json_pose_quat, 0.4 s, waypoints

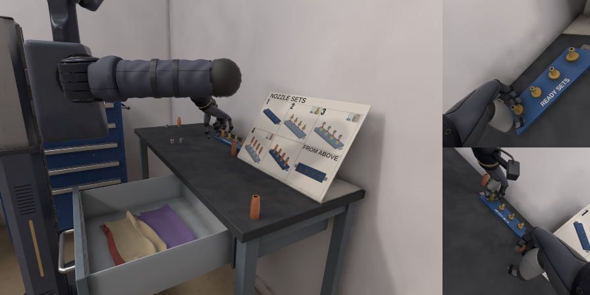R 528 -73 888, 0 0 -100, 99 13 0, 17, tips 15 24 124, 15 69 125, 6 44 74, -10 41 66, -21 39 60. L 700 115 831, 0 0 -100, -97 25 0, 28, tips 14 -24 124, 24 -65 125, 7 -68 126, -10 -43 56, -22 -42 51. Base. Camera 4 -938 1147, 52 80 -30, 84 -54 3
{"right": {"position": [0.528, -0.073, 0.888], "rotation": [0.001, 0.658, 0.753, 0.001], "gripper": 0.017, "thumb": [0.015, 0.024, 0.124], "index": [0.015, 0.069, 0.125], "middle": [0.006, 0.044, 0.074], "ring": [-0.010, 0.041, 0.066], "little": [-0.021, 0.039, 0.060]}, "left": {"position": [0.700, 0.115, 0.831], "rotation": [0.000, 0.614, -0.789, 0.001], "gripper": 0.028, "thumb": [0.014, -0.024, 0.124], "index": [0.024, -0.065, 0.125], "middle": [0.007, -0.068, 0.126], "ring": [-0.010, -0.043, 0.056], "little": [-0.022, -0.042, 0.051]}, "base": [0.000, 0.000, 0.000]}

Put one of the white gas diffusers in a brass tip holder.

{"right": {"thumb": [0.014, 0.024, 0.124], "ring": [-0.010, 0.040, 0.066]}, "left": {"position": [0.702, 0.117, 0.867], "rotation": [-0.014, 0.625, -0.781, 0.017], "gripper": 0.027, "thumb": [0.015, -0.025, 0.124], "index": [0.024, -0.067, 0.126], "ring": [-0.010, -0.040, 0.063], "little": [-0.021, -0.039, 0.057]}}
